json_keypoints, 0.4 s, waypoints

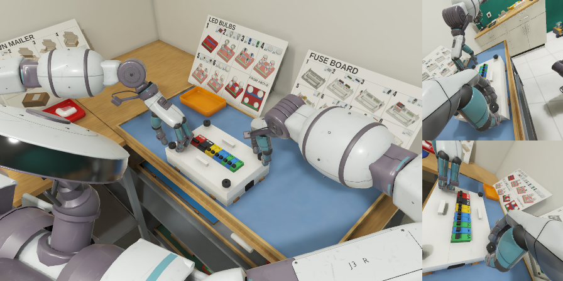R 701 -142 95, 1 -1 -100, 79 61 0, 35, tips 21 30 153, 34 85 154, 9 85 154. L 635 140 95, 1 2 -100, -5 100 2, 35, tips 21 -30 153, 34 -86 154, 8 -86 154. Camera -44 -398 824, 66 38 -65, 46 -89 -6
{"right": {"points": [699.9, -140.5, 215.4, 679.3, -159.0, 95.4, 722.7, -125.5, 95.4], "thumb": [21.4, 30.1, 152.9], "index": [33.8, 85.2, 154.2], "middle": [9.1, 85.4, 154.1]}, "left": {"points": [634.8, 137.4, 215.3, 634.0, 167.5, 96.0, 636.9, 112.4, 94.8], "thumb": [21.2, -30.2, 152.7], "index": [34.0, -85.5, 154.4], "middle": [8.5, -85.9, 153.9]}}

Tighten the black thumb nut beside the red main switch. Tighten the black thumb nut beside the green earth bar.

{"right": {"points": [699.8, -141.2, 214.6, 689.9, -167.3, 94.7, 710.8, -115.9, 94.6], "thumb": [21.6, 30.3, 152.9], "index": [33.8, 84.6, 154.2], "middle": [8.7, 85.6, 154.1]}, "left": {"points": [634.5, 138.6, 216.4, 619.5, 162.5, 96.5, 651.0, 116.9, 96.3], "thumb": [21.4, -30.0, 152.7], "index": [34.0, -85.4, 154.4], "middle": [8.5, -86.0, 153.9]}}
